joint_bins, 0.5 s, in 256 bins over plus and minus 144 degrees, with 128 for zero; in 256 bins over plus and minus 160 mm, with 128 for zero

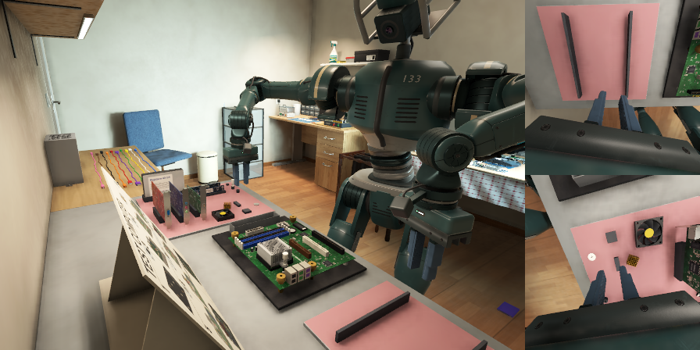R joints 46 92 -64 125 -99 74 -39, 307 -387 102, 0 2 -100, 96 -28 0, 25. L joints 107 43 -123 98 -80 68 18, 476 228 131, -1 0 -100, -52 -85 0, 24. Torso joints 419. Base. Camera 1000 319 443, -71 -63 -31, -66 75 1

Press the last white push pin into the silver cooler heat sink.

126 143 119 123 135 114 108 58 128 128 128 128 128 128 128 55 126 128 128 128
